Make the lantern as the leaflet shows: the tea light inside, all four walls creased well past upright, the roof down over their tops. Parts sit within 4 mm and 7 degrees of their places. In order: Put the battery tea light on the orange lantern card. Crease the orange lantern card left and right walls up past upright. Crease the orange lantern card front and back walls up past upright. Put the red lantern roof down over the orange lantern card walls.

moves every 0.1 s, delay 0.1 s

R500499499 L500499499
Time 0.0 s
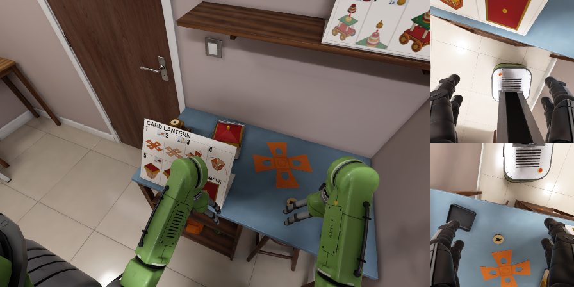C550 R573661308500600500401500514126t518426647i518574647m482574647r482426647e551625239 L483672317500600500599500486126t518574647i518426647m482426647r482574647e452630250

R498494504 L500499499500494500500
R495486513500501501500 L500500499500485500500
R488483526500503501500 L499500499500472500500
R483485539500506501500 L499500499500461500500e500502500
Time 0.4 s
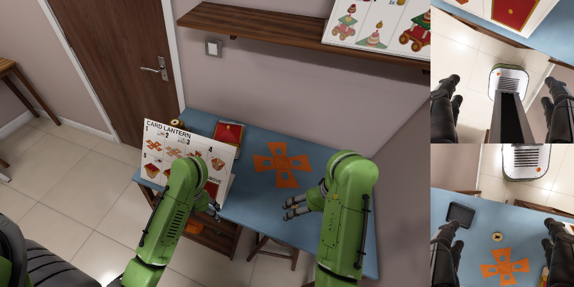C550 R572658312499600500401499515126t518426647i518574647m482574647r482426647e552623242 L483672317500600500600500501126t518574647i518426647m482426647r482574647e452631250

R477486543502508500500 L499499500500460500500
R474484541506510499500 L500500500500468500500e500498499
R477485528509509497500 L500500499500480500500
R484487511509507497500
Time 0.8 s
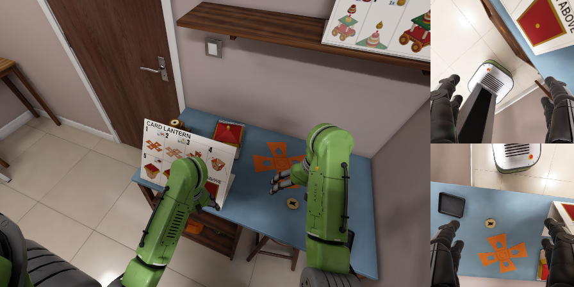C550 R562652329501600504404499527126t518426647i518574647m482574647r482426647e553620255 L483672317500600500587500550126t518574647i518426647m482426647r482574647e452632249

R491492499507504498500
R497496497
hold
R500500500
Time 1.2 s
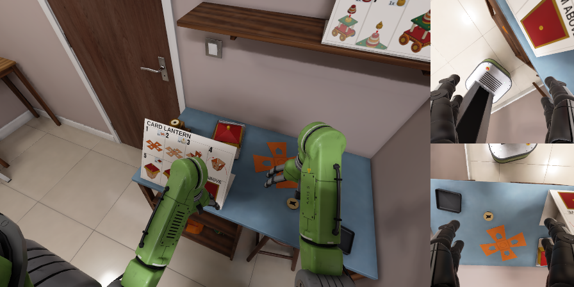C550 R559649331504599512405500532126t518426647i518574647m482574647r482426647e551623256 L483672317500600500585500553126t518574647i518426647m482426647r482574647e452631250

hold
B501500497
B504501487
B508502474
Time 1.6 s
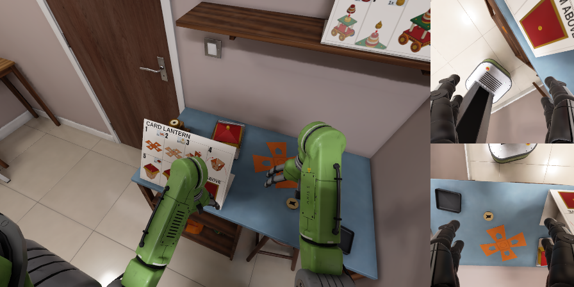C550 R559649331504599511405500532126t518426647i518574647m482574647r482426647e551623256 L483672317500600500585500553126t518574647i518426647m482426647r482574647e452631249

B512503462
B516504451
B520505441
B522505433
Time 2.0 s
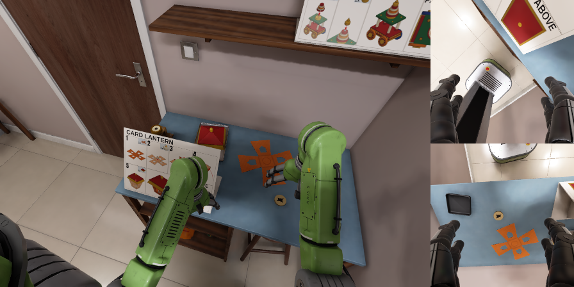C550 R559649331504599512405500532126t518426647i518574647m482574647r482426647e551623256 L483672318500600500585500553126t518574647i518426647m482426647r482574647e452631249

B524505426
B525506422
B525506421
B525505422
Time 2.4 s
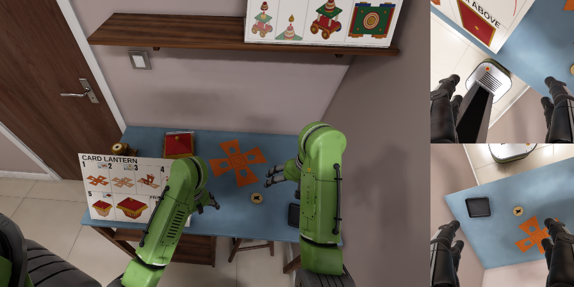C550 R559649331504599511405500532126t518426647i518574647m482574647r482426647e551623256 L483672317500600500585500553126t518574647i518426647m482426647r482574647e452631247

B524505425
B523505430
B520505437
B517504447
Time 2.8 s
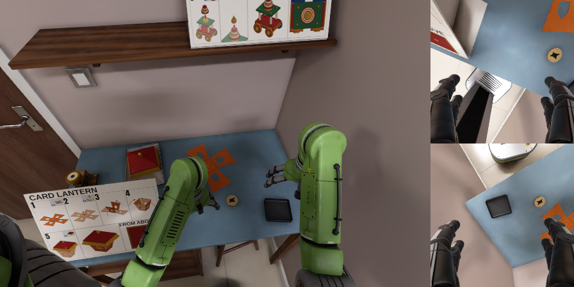C550 R559649330503599511405500532126t518426647i518574647m482574647r482426647e551623255 L483672317500600500585500553126t518574647i518426647m482426647r482574647e452631247

B513503457
B510503469
B506502482
hold
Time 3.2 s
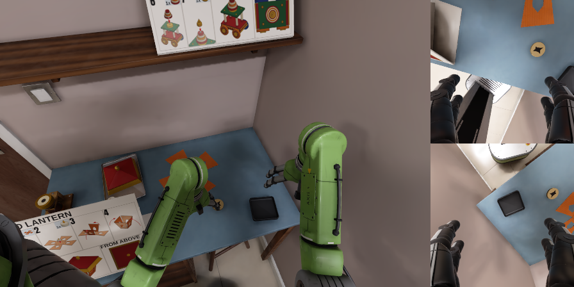C550 R559649330503599511405500532126t518426647i518574647m482574647r482426647e551623255 L482672317500600500585500553126t518574647i518426647m482426647r482574647e452631248

hold
hold
hold
hold
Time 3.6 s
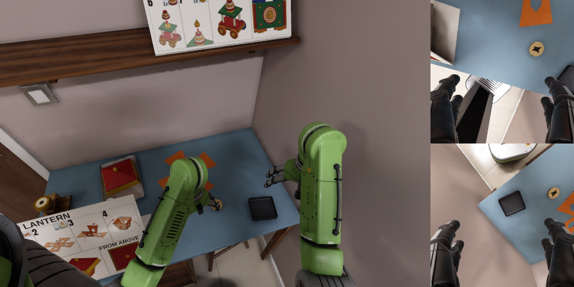C550 R559649331504599511405500532126t518426647i518574647m482574647r482426647e551623256 L483672317500600500585500553126t518574647i518426647m482426647r482574647e452631250

L495501513499503500500t500498500i500502500m500502500r500498500
L489502526498506501500t500493500i500507500m500507500r500493500
L481505536497508501500t500488500i500512500m500512500r500488500
L473508540497510501500t500489500i500511500m500511500r500489500
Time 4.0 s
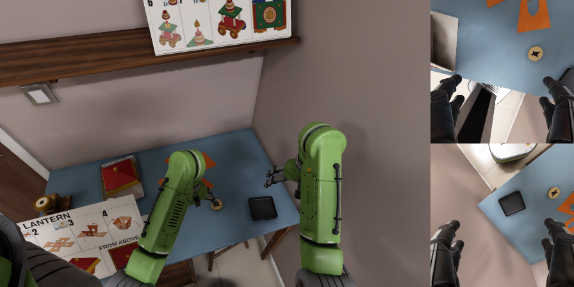C550 R559649331504599511405500532126t518426647i518574647m482574647r482426647e551623256 L479673325499600497588502548122t518569647i518431647m482431647r482569647e454630254

L465511539497510501500t500491500i500511500m500511500r500489500
L460512536498510500500t500494500i500511500m500511500r500489500
L457513531498511500500t500495500i500511500m500511500r500489500
L454513527499511500500t500495500i500511500m500511500r500489500
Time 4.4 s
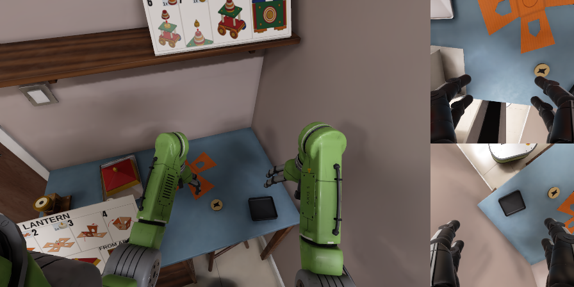C550 R559649330503599511405500532126t518426647i518574647m482574647r482426647e551623255 L465678340498600492594504534096t518557647i518445647m482445647r482555647e455628268

L451513522499510500500t500494500i500511500m500511500r500489500
L449513518499509500500t500492500i500511500m500511500r500489500
L448513514499509500500t500491500i500512500m500512500r500488500
L448513511499508500500t500491500i500512500m500512500r500488500
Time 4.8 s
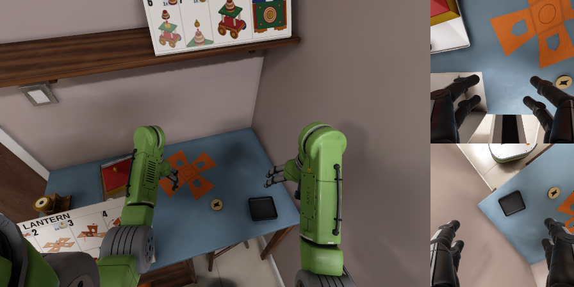C550 R559649330503599511405500532126t518426647i518574647m482574647r482426647e551623255 L444684350498599489598504520075t518549647i518458647m482458647r482542647e451627279

L447514507500508500500t500491500i500510500m500510500r500490500
L447514503500507500500t500492500i500505500m500505500r500495500
L446513500500507499500t500490500i500503500m500503500r500497500
L446513498500506499500t500498499i500505499m500505499r500495499
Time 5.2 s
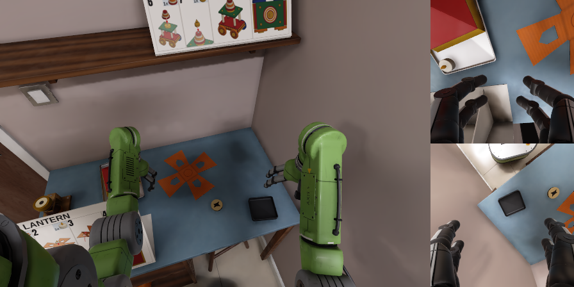C550 R559649330503599511405500532126t518426647i518574647m482574647r482426647e551623255 L422690353498599487600503509054t518538647i518468647m482468647r482532647e443625285

L446513495500506500500t500490498i500517496m500517496r500483496
L447513493500506500500t500496500i500501500m500501500r500499500
L448514491500505499500t500493500i500506499m500506499r500494499
L450515489501504499500t500500501i500492502m500492502r500508502
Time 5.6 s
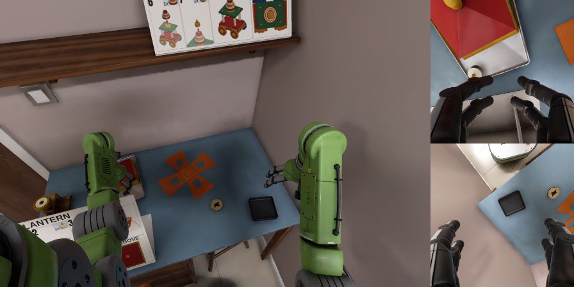C550 R559649330504599511405500532126t518426647i518574647m482574647r482426647e551623255 L399696351499599487600501501038t518530646i518477646m482477646r482523645e433623289

L460514490501503500500
L474512491501503501500
L488506495i500497500m500497500r500503500
L497501497
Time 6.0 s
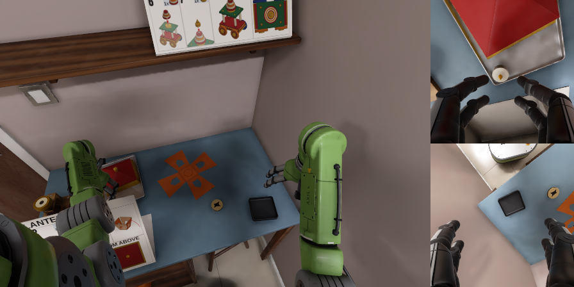C550 R559649330504599511405500532126t518426647i518574647m482574647r482426647e552623255 L384702347500599487600500496043t518530647i518471647m482471647r482529647e425622292

hold
L501499499500500500500
hold
hold
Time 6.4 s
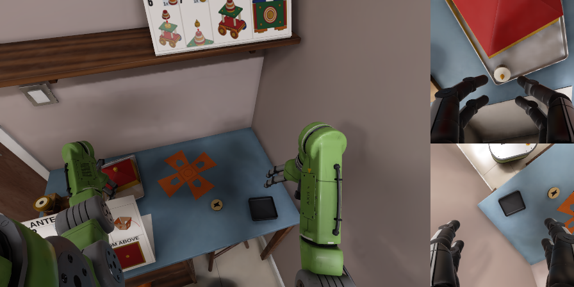C550 R559649330504599511405500532126t518426647i518574647m482574647r482426647e551623255 L383702348499599487600500496044t518530647i518470647m482470647r482530647e424622292

hold
hold
L502498498
hold
